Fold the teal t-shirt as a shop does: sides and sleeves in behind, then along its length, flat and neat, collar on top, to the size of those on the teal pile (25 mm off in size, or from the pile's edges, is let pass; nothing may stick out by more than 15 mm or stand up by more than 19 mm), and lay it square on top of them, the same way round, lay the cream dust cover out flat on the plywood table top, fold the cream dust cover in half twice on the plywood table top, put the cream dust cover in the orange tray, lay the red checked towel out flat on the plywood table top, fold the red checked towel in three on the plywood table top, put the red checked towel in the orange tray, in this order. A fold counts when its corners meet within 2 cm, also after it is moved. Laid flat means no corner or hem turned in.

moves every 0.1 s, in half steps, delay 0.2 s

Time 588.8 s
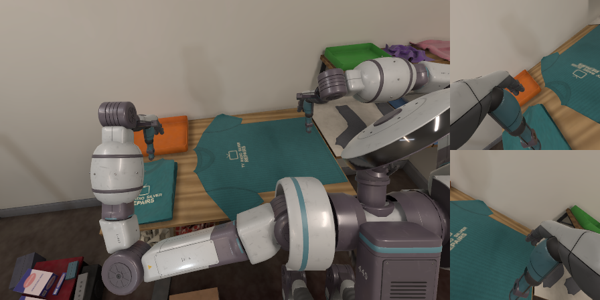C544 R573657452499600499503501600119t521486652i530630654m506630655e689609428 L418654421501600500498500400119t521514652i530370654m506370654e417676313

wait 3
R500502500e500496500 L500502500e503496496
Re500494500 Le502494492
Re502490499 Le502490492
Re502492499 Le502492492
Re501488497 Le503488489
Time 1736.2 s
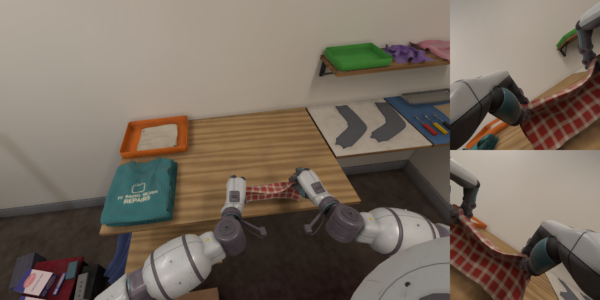C544 R553684393482574565481433572000t522545654i530563655m506562654e680683319 L497684389503574567497567426000t522455654i530437655m505443653e394673276

R473472525482504496500e454482553 L473470529482504501500
R474474524482504496500 L470472528482504501500
R472478520484502495500 L470478528482504501500
R471482518485502494500 L471482526484502500500
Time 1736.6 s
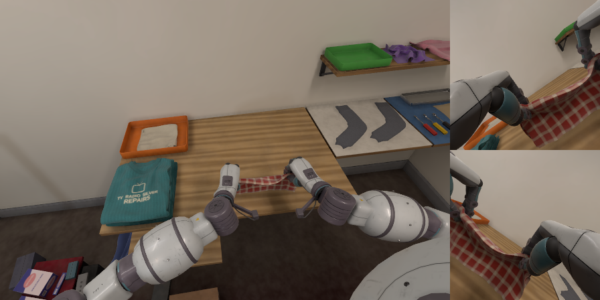C544 R547678398486582555480443580000t522545654i530563655m506562654e671679330 L492678395504582557494557418000t522455654i530437655m505443653e392664279

R471486518489502497500 L473486525488502500500
R471488518495502498500 L472488523493502499500
R470492517496502500500 L471490521496502500500
R469490515497502499500 L470490519497502502500e494478497
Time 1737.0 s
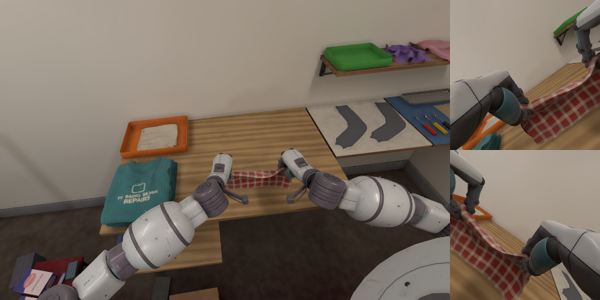C544 R542675401488587547480451585000t522545654i530563655m506562654e662678338 L486675400504587548493549413000t522455654i530437655m505443653e391659280

R467490514496502497500 L468492520497502502500
R466492512496502497500e460492527 L466492521496502500500
R464492513496502500500e460490527 L463492521
R463492512496502500500 L462492519496500500500
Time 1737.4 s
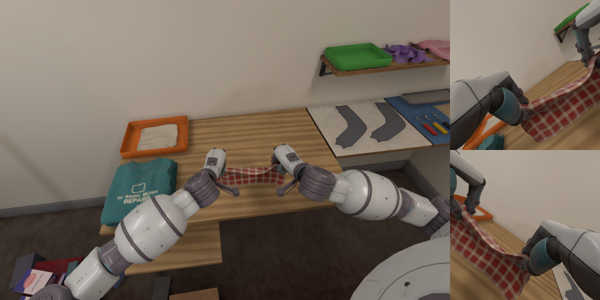C544 R535673404490589545481454587000t522545654i530563655m506562654e654677343 L480673404504589546491546412000t522455654i530437655m505443653e390655279

R463494512 L461494517496502500500
R460492511497502499500 L460492518496502500500
R460496511496502497500 L459496516496502500500
R458494510495502498500 L457494517
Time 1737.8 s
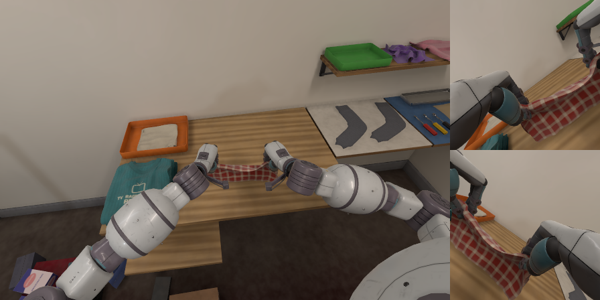C544 R528672406491590543482456588000t522545654i530563655m506562654e645676348 L472672408505590543490543410000t522455654i530437655m505443653e388652277

R457496508e453492519 L457496517496502500500
R454494508497500499500e453490519 L457494517
R456496507497502499500e452492517 L456496516496500500500
R453498506496502500500e450494517 L455498514496500500500
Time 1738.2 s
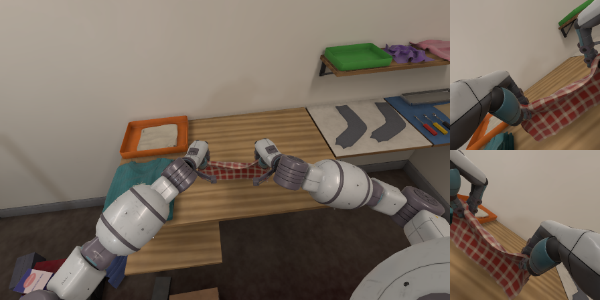C544 R519671408492591540482459590000t522545654i530563655m506562654e635675352 L464671411505592540489540409000t522455654i530437655m505443653e387650275

R456498504496502500500 L454498512
R462498505 L459498509498502501500
R471498502 L470498508498502501500
R480500502499500498500 L482498505
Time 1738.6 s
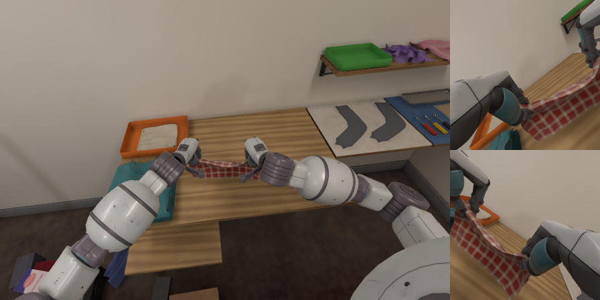C544 R510671409493593537483462591000t522545654i530563655m506561654e625674355 L455671414505592538489538408000t522455654i530437655m505443653e386648273

R491500500 L490500503498500501500
hold
L500500500
hold
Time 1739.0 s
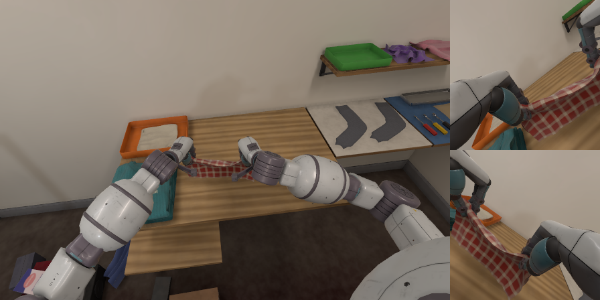C544 R506671409494593537483463591000t522545654i530563655m506561654e622674356 L451671415505593537488537408000t522455654i530437655m505443653e386648273

R500500500
hold
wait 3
R500496500e496508497 L500496500
R499484498e478530485 L500484500e505510502
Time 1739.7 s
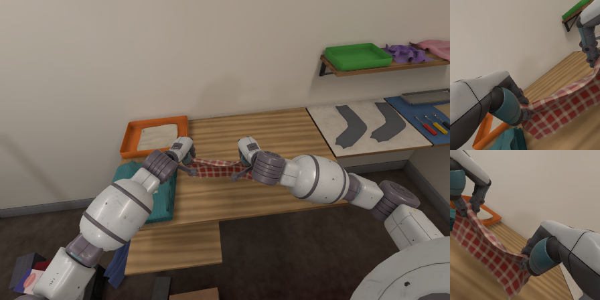C544 R506671409494593537483463591000t522545654i530563655m506561654e622674356 L451671415505593537488537408000t522455654i530437655m505443653e386648273

R499466498e461544471 L500466500e511516503
R500450500501500502500e451538466 L500452500e516514505
R500440500e446524466 L500440500e517508506
R500440500e448510469 L500440500501500502500e518500508
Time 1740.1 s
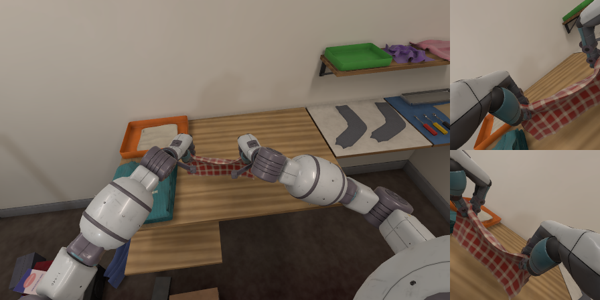C544 R506664409493593536483463591000t522545654i530563655m506561654e616680351 L451664415505593537488537408000t522455654i530437655m505443653e388650274

R500446500502502499500e455498473 L500446500e516492505
R500454500e463492475 L500454500e514488504
R498458501e467490475 L500458500e514486504
R498460501e466490473 L501460502e515488503
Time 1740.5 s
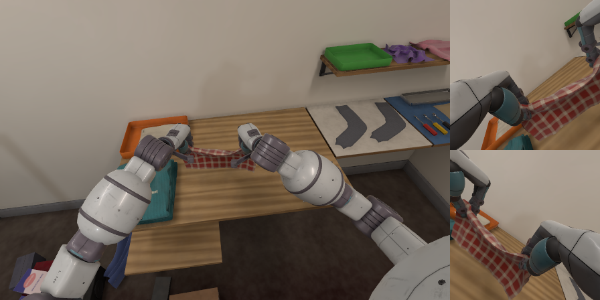C544 R506653409493593537484463591000t522545654i530563655m506561654e607681345 L451653415505593537487537408000t522455654i530437655m505443653e391648275

R500460500e461494467 L501462502e518492504
R500470500e459502459 L500472500e522496502
R500488500e459514456 Le521510500
R500502500499500498500e469518469 L498502501
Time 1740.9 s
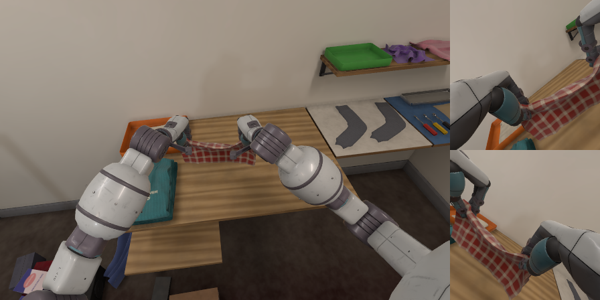C544 R506645409492593537483463591000t522545654i530563655m506562654e599679339 L451645415505593537487537408000t522455654i530437655m505443653e395647276

R500508500
hold
R500496500 L500496500
hold
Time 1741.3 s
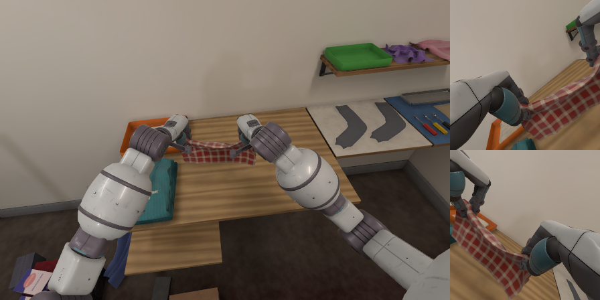C544 R506646409493593536483463591000t522545654i530563655m506561654e595682335 L451646415505593537487537408000t522455654i530437655m505443653e396648276

hold
L500498500499500498500
B501500500
B507499502
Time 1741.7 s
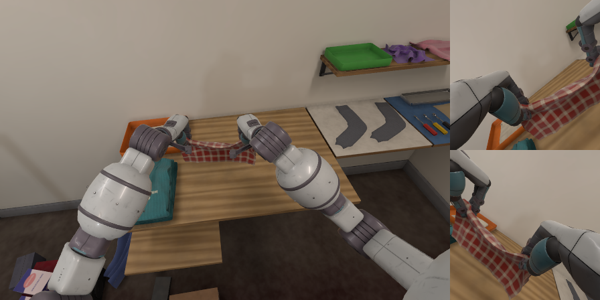C544 R506646409493593536483463591000t522545654i530563655m506561654e595682335 L451646415505593537487537408000t522455654i530437655m505443653e396648276

B517497506
B529494511
B540493514
B549491517
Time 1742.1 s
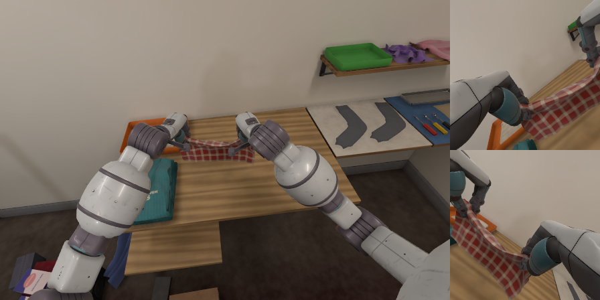C544 R503645413493593537482463591000t522545654i530563655m506561654e593682341 L448645418505593537489537408000t522455654i530437655m505443653e396648280

B557490519
B563489522
B568489524
B570488525
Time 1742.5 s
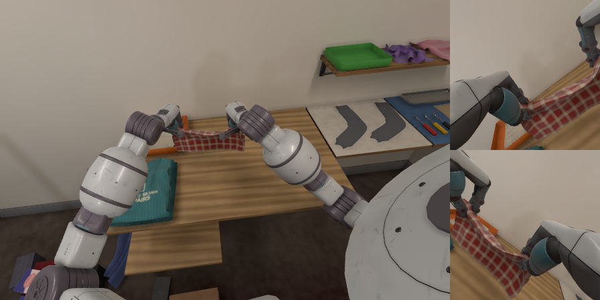C544 R494645434491593536477463590000t522545654i530563655m506561654e587682366 L438645436503593537494537407000t522455654i530437655m505443653e393648294

B571488525
B569488524
B566489523
B560490521
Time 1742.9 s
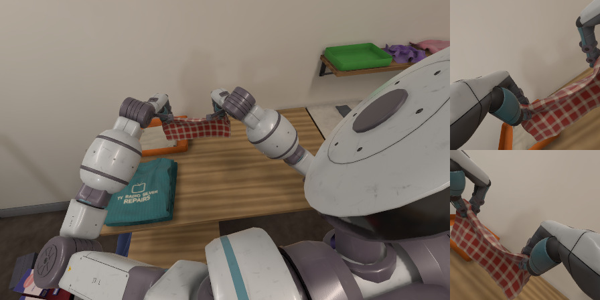C544 R479646459488593535471463588000t522545654i530563655m506561654e577682397 L423646457500593537500537407000t522455654i530437655m505443653e388648311

B554491519
L500498496 B545492516
B536493513
B525495509
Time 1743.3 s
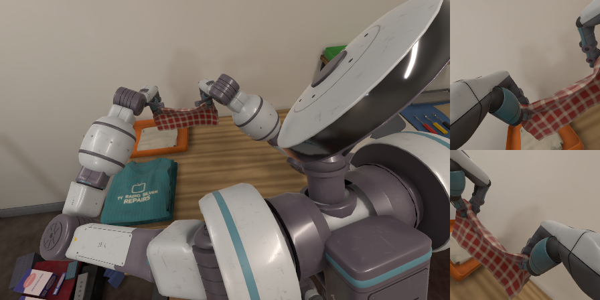C544 R465646478486593534466463587000t522545654i530563655m506561654e567682421 L410646473498593537506537407000t522455654i530437655m505443653e383648325

B514497505
hold
hold
hold
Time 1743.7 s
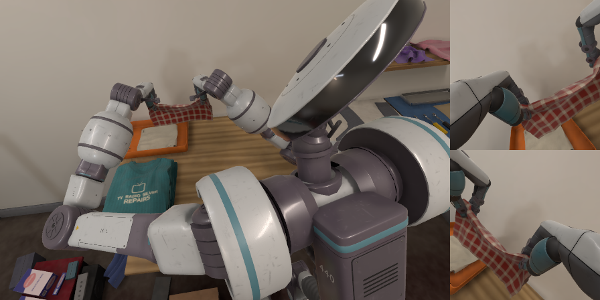C544 R461646483486593534464463586000t522545654i530563655m506561654e564682429 L406646477498593536507537407000t522455654i530437655m505443653e382648329

hold
hold
hold
hold
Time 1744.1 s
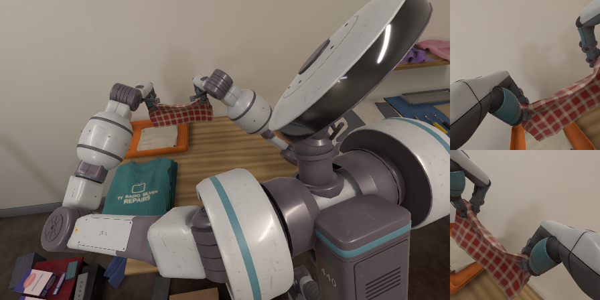C544 R462646482486593534464463586000t522545654i530563655m506561654e564682428 L407646476498593537507537407000t522455654i530437655m505443653e382648329

hold
hold
hold
hold
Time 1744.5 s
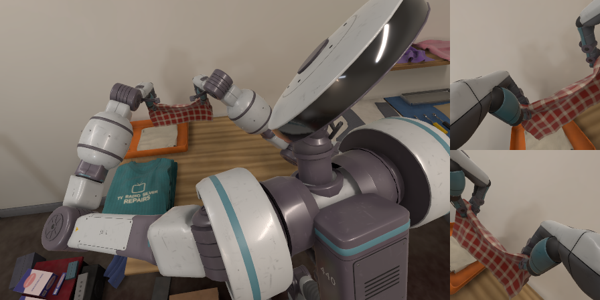C544 R461646482486593534464463586000t522545654i530563655m506561654e564682428 L407646476498593537507537407000t522455654i530437655m505443653e382648329

R489500504e499492507 L489500504
R477500508e500480516 L477500508
R465502515e499466526 L463502516
R454504521e500456532 L454504521
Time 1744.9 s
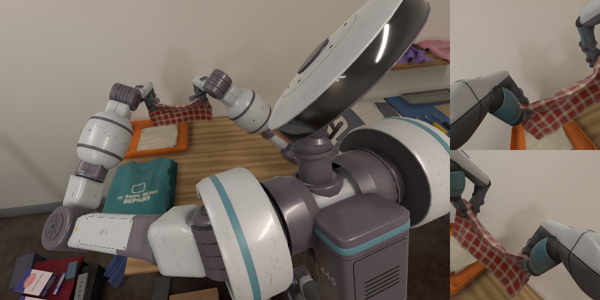C544 R459646483486593534464463586000t522545654i530563655m506561654e564680430 L405646477498593537507537407000t522455654i530437655m505443653e382648329

R445504529503500501500e494452533 L444506527503500501500
R438506533e477462520 L438504533
R436508533e464474506 L436508533
R436508533e459480500 L437508535503500501500
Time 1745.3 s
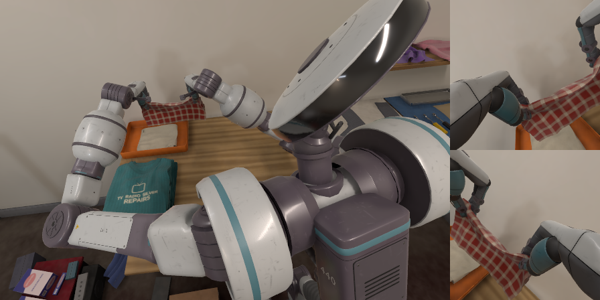C544 R449647489486593535465462586000t522545654i530563655m506561654e561671435 L394647482498593537507538408000t522455654i530437655m505443653e382647332

R442510535 L442512535
R444514536504500503500 L444514536
R446512539 L448512538503498501500
R448516538 L451516539
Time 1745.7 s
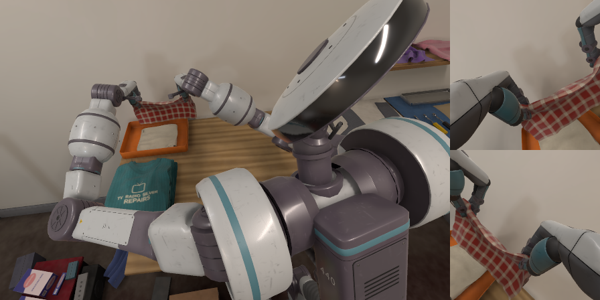C544 R437649496486592535465462586000t522545654i530563655m506561654e553667435 L382649490498592538506538408000t522455654i530437655m505443653e384647337

R451518539 L451516539
R454518540 L454516540504500503500
R457518542504498503500e476478502 L458518540
R459518541e486466512 L461520540
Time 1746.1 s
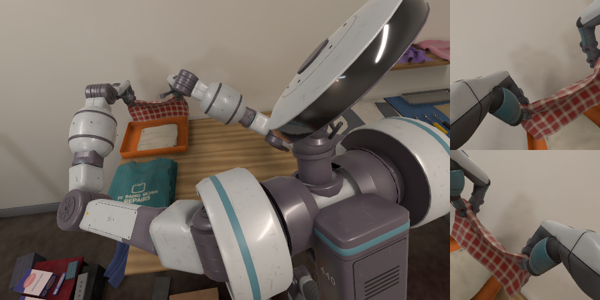C544 R427652504486592536465461585000t522545654i530563655m506561654e545663434 L372652498498592539507540408000t522455654i530437655m505443653e386647345

R463522544e495452524 L463520544
R464522546503500501500e494442526 L465524547503498501500
R467530551e490448519 L465528552
R466532554e487446514 L463532553
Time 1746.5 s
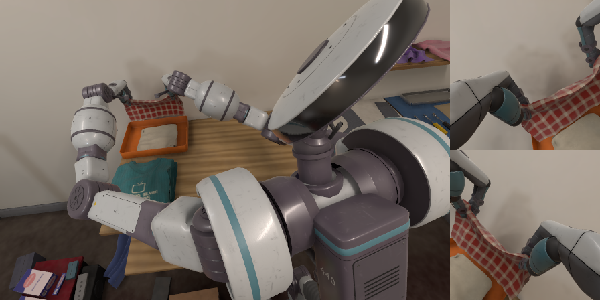C544 R419657512485591538465460585000t522545654i530563655m506562654e542654438 L364657507498591540507540409000t522455654i530437655m505443653e390646354

R471540551501498502500e487448514 L469538552
R475544546502498503500e492452514 L475542546504500503500
R486550536e496466509 L486548536
R491552525e498480505 L490552524504498503500
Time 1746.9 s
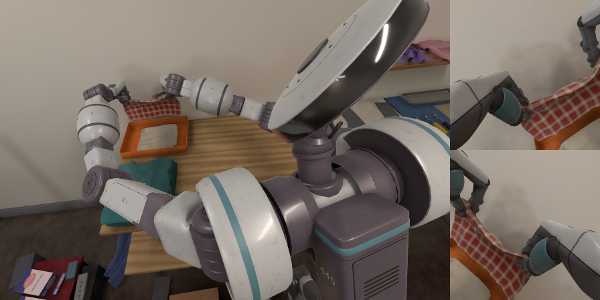C544 R413664523485591539465458584000t522545654i530563655m506562654e539643441 L358664517498591541506542409000t522455654i530437655m505443653e397644366

R494552515503500501500e499488503 L494550515
R498554508503500501500e500504500 L496552509
R498540505e501506497 L497538506503500501500
R501530502e503502501 L499532503
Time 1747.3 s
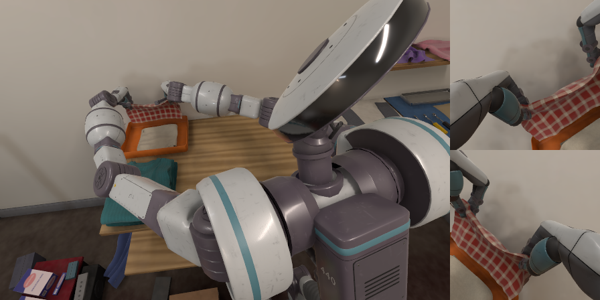C544 R411675527484590540466457584000t522545654i530563655m506562654e539641441 L357675521497590543507543410000t522455654i530437655m505443653e401647370

R500516500e503498501
Re502500499
L500498500
hold
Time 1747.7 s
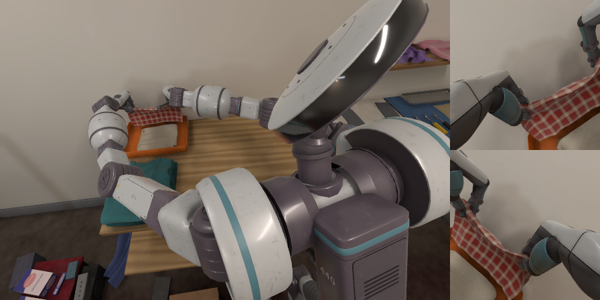C544 R411679527484590540466456583000t522545654i530563655m506562654e539641441 L357679521497590544506544410000t522455654i530437655m505443653e402648371

hold
hold
hold
hold
hold
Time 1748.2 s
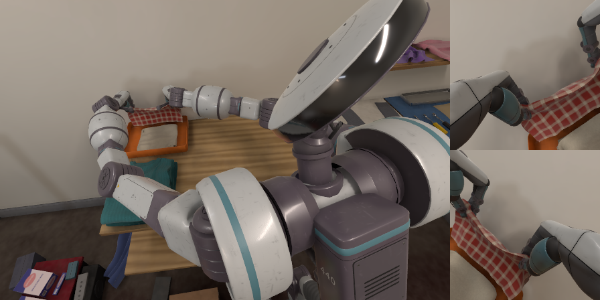C544 R411679527484590540466457583000t522545654i530563655m506562654e538641441 L357679521497590544506544410000t522455654i530437655m505443653e402648371

R500504500 L499504498
R500510500 L499510498
R501518497 L501518497
R500522496 L501522497
R502524495501498502500 L501526493
R501526490 L501526490
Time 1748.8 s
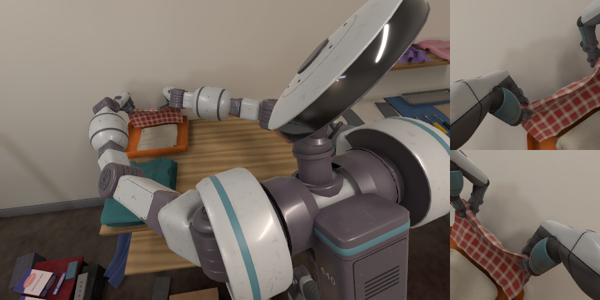C544 R411682527484590540466457583000t522545654i530563655m506562654e538643441 L357682521497590544506544410000t522455654i530437655m505443653e403650370

R504526486500500500500 L501526486
R501524481 L504524482
R503522477497500499500e507510501 L503522477497500499500
R503522473497500499500e510510501 L502522476
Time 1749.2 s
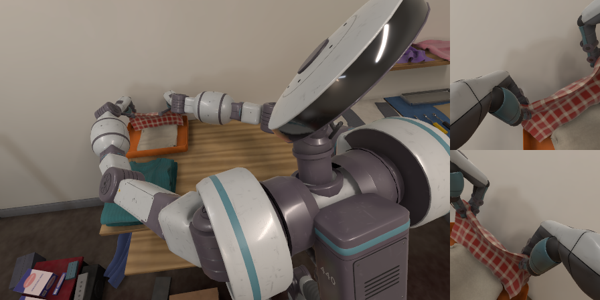C544 R412687524483590541466456583000t522545654i530563655m506562654e540646440 L357687518497590544506544410000t522455654i530437655m505443653e402653367

R503520477 L502520476
R503524477497500499500 L502524476497500499500
R502524478496500497500 L503524477
R502524478 L502522478497500499500
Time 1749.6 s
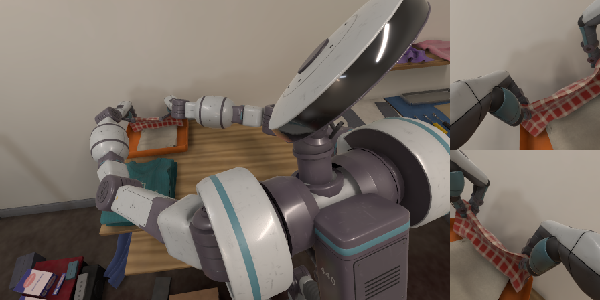C544 R412691519483590539466457584000t522545654i530563655m506562654e542649440 L358692513497591542507542410000t522455654i530437655m505443653e400657362

R501524477 L502524478
R503522477497500499500 L502522478497500499500
R503520477 L503520477
R503522477497500499500 L502522476497500499500
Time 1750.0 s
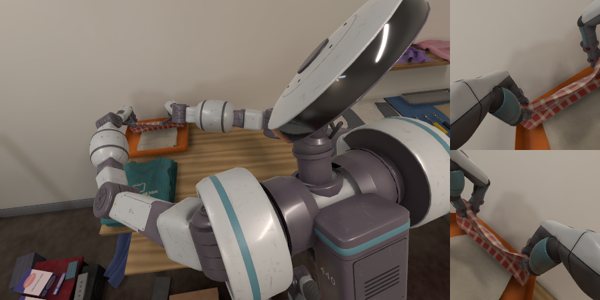C544 R413696514484591538465459584000t522545654i530563655m506561654e543652439 L358696509497591541507541409000t522455654i530437655m505443653e399660357

R501522477 L502522476e488506475
R501522477496500497500 L502522478496500500500
R503520477e504506500 L503522477
R502522476496500497500 L503520477496500500500
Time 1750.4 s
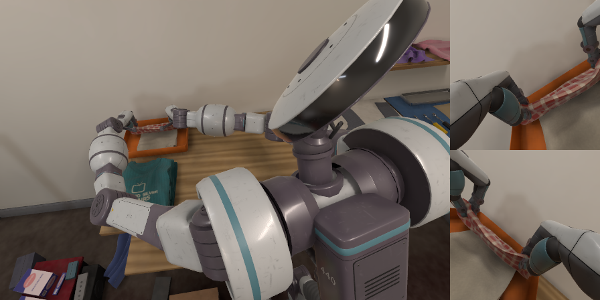C544 R413700510485592536465461585000t522545654i530563655m506561654e544655438 L358701504497592539507539408000t522455654i530437655m505443653e397661352

R503522477 L502522476
R501520477496500497500 L503520477497500499500
R503520477496500497500 L502522476497500499500
R502520476496500500500 L501518477496500500500
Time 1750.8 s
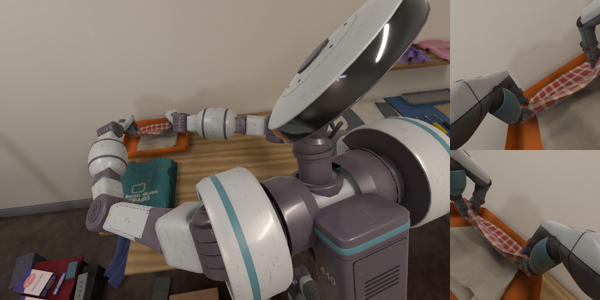C544 R414705505486593535465463586000t522545654i530563655m506561654e545657437 L359705499497593537507537407000t522455654i530437655m505443653e396663347

R503518477497500499500 L502518478
R504516482497500499500 L503516480497500499500
R501512486 L503512485497502499500
R501510490497500499500 L501508490
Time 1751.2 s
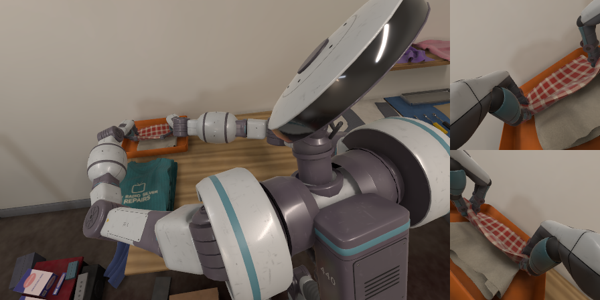C544 R414708500486593533464465586000t522545654i530563655m506561654e546660436 L360709495497594535507535407000t522455654i530437655m505443653e394665343

L500504496
hold
R500500500
hold
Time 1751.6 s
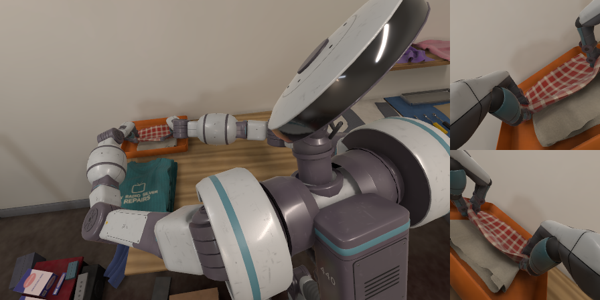C544 R414709499487594532464466587000t522545654i530563655m506561654e546661436 L360710493497594534506534406000t522455654i530437655m505443653e394665342

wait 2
R501500497 L499500498
L501498497
R502498495 L499498494
R501496493 L501496493
R500496491499500498500e500494504 L500496491497498499500
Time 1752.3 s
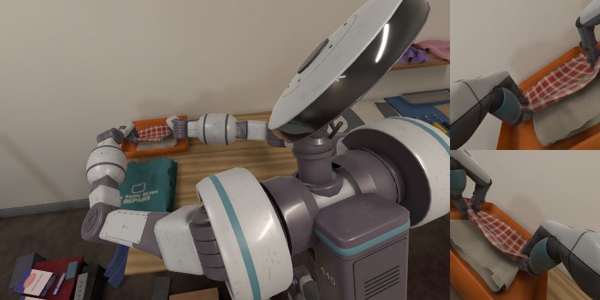C544 R414709498487594532464466587000t522545654i530563655m506561654e546661436 L360709493497594534507534406000t522455654i530437655m505443653e394665341

R500496491e500492504 L501494490
R501496490 L501496490
R501496490497500499500 L501496490
R501498490 L502496492
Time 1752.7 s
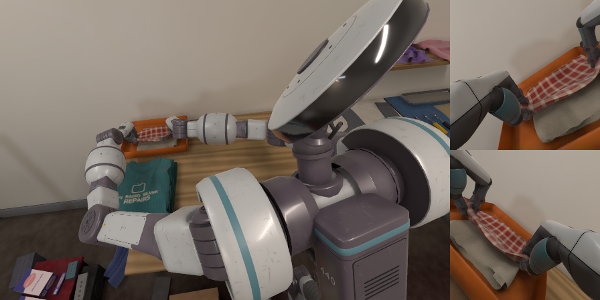C544 R415708497487594531464466587000t522545654i530563655m506561654e547660437 L360709490497594533508533406000t522455654i530437655m505443653e393665339

R501496493 L501496493
R501500493 L501498493497500499500
R500498496
hold
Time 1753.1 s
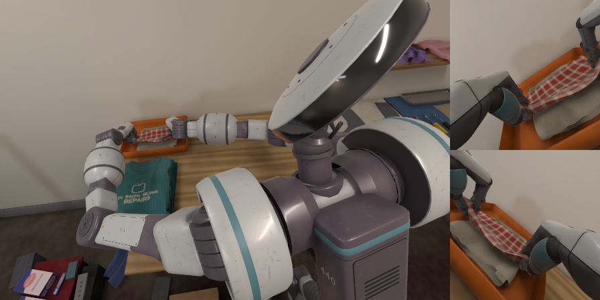C544 R415708495487594530464467587000t522545654i530563655m506561654e547660437 L360708489497594533508533406000t522455654i530437655m505443653e392664337

hold
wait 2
R501494502 L499494503
R501488506 L498486505502500499500
R500478512503500501500 L499478510503502501500
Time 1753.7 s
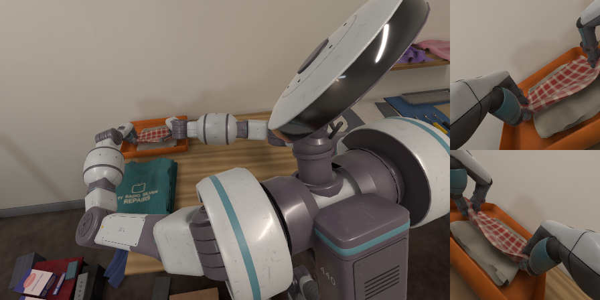C544 R415708495488594530464467587000t522545654i530563655m506561654e547660437 L360708489498595532508532406000t522455654i530437655m505443653e392664338

R499472514 L499472514503502501500
R499466519503500501500 L497466520504500500500
R499462523503500501500 L497462523504500500500
R499462526505500502500e497476511 L498462524505500502500
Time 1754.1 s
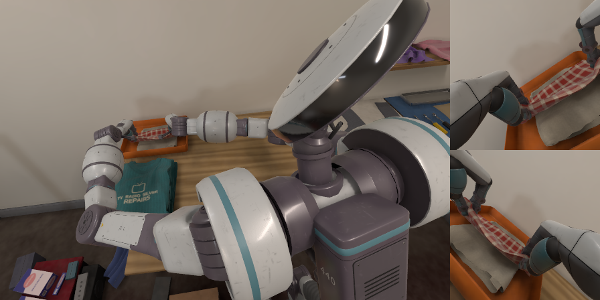C544 R415702498487594532464466587000t522545654i530563655m506561654e547658438 L360702492498594534507534406000t522455654i530437655m505443653e392663340

R497460527e497474511 L499460526505500502500
R499462526504502503500e496476509 L497462527
R497462527 L497464527503500501500
R498460529504500503500 L495460528505500502500
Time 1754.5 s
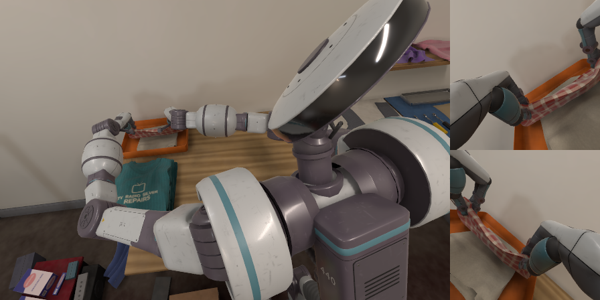C544 R414694503486593534465463586000t522545654i530563655m506561654e546653440 L359695497498593537507537407000t522455654i530437655m505443653e393660344

R498460529 L497460527
R499460531504500500500 L496458530503500501500
R495460532504500500500 L498460533503500501500
R496468534505500502500 L496468534503500501500
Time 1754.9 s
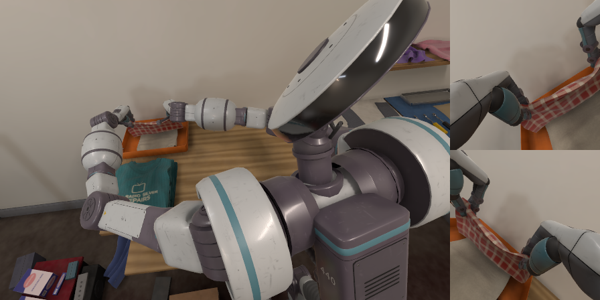C544 R413686509485592536465461585000t522545654i530563655m506561654e545649441 L359686503497592540506540408000t522455654i530437655m505443653e394657350

R497472536 L495474535504500500500
R498480538503500501500e491480505 L496480537505500502500
R496484539504500503500e490480503 L496488537
R496494539504500503500e489484501 L496490541503498501500
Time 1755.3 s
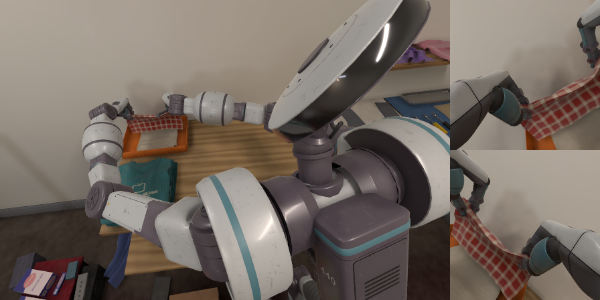C544 R413680516485591539466458584000t522545654i530563655m506562654e543645442 L358681510497591542506542410000t522455654i530437655m505443653e396654358

R496494541504500503500 L494492542504498500500
R496496541503500501500 L496498541
R496496537503500501500 L495500535504500503500
R498498529503500501500e488486500 L496496530
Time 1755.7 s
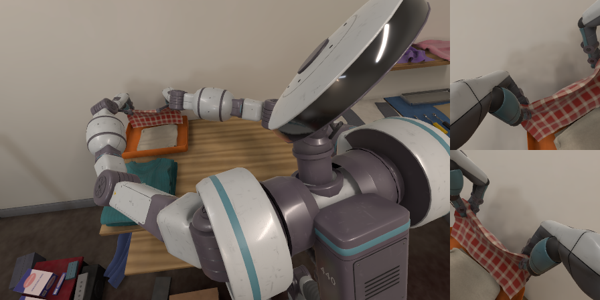C544 R412679525484590540466456584000t522545654i530563655m506562654e540642441 L357679519498590544506544410000t522455654i530437655m505443653e401651367

R499500519503500501500e494486501 L497498520
R499498510e498488501 L499498510
hold
L500502500
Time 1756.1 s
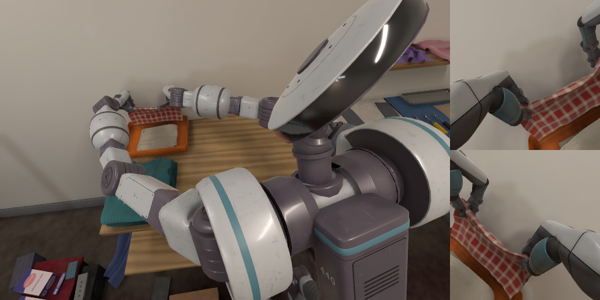C544 R411679529483589542467455583000t522545654i530563655m506562654e538639441 L356679523497589545506545411000t522455654i530437655m505443653e404648373

hold
hold
hold
hold
